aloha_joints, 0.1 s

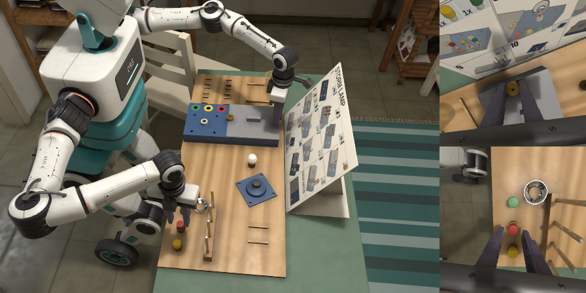R joints 124 76 -122 119 -83 87 133, 370 -357 70, 0 0 -100, 100 -4 0, 37. L joints 100 6 -107 45 108 -86 29, 608 91 73, 0 0 -100, -14 -99 0, 25. Torso joints 256. Base. Camera 604 -866 1049, -13 63 -77, 98 19 -2
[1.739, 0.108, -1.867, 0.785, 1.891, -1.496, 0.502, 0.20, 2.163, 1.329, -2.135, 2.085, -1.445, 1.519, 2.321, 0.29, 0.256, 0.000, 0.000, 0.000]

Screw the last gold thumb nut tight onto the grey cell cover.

[1.724, 0.104, -1.827, 0.769, 1.854, -1.517, -0.014, 0.13, 2.165, 1.329, -2.134, 2.084, -1.444, 1.521, 2.320, 0.29, 0.256, 0.000, 0.000, 0.000]
